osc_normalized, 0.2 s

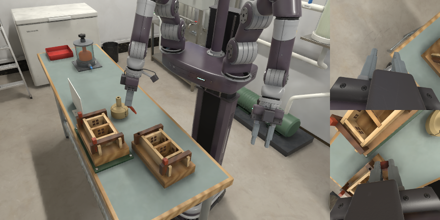R 448 -78 204, 23 -4 -97, -68 -72 -13, 17. L 295 438 217, 42 20 -89, 43 -90 0, 34. Base. Camera 982 615 782, -60 -55 -58, -69 72 3

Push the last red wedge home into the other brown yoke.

[0.032, 0.143, 0.000, -0.182, -0.163, 0.210, 1.00, 0.000, 0.000, 0.000, 0.000, 0.000, 0.000, 0.28, 0.000, 0.000, 0.000]
